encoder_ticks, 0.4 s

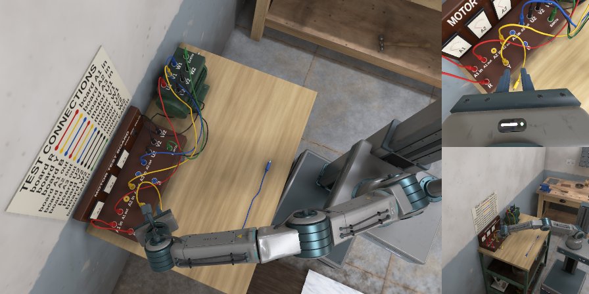R joints 39 59 -21 47 -16 66 80, 456 -614 137, -31 -47 -83, -84 55 0, 23. Torso joints 497. Base. Camera 440 -411 1171, -25 -12 -96, -49 87 2
2496,2721,1806,2588,1864,2798,2953,23,497,0,0,2048

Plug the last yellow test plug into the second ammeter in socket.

2604,2663,1911,2586,2044,2925,2949,23,497,0,0,2048
